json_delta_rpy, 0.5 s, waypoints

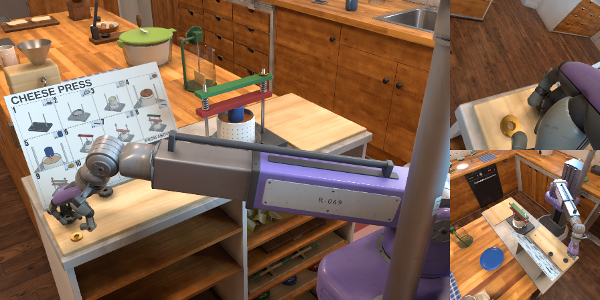R 485 616 41, 0 0 -100, 77 64 0, 18, tips 17 22 105, 17 74 105, 7 36 87, -9 31 78, -18 32 70. Camera -383 698 698, 76 -42 -50, -50 -87 -3

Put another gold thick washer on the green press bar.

{"arm": {"position": {"x": 0.5, "y": 0.1, "z": -28.6}, "rotation": {"roll": -0.1, "pitch": 0.0, "yaw": -0.7}, "thumb": {"thumb_x": 0.0, "thumb_y": -0.1, "thumb_z": 0.0}, "index": {"index_x": -0.3, "index_y": -0.9, "index_z": -0.2}, "middle": {"middle_x": 0.0, "middle_y": -0.1, "middle_z": -0.4}, "ring": {"ring_x": 0.1, "ring_y": -0.4, "ring_z": -0.7}, "little": {"little_x": 0.4, "little_y": -0.3, "little_z": -0.5}}}
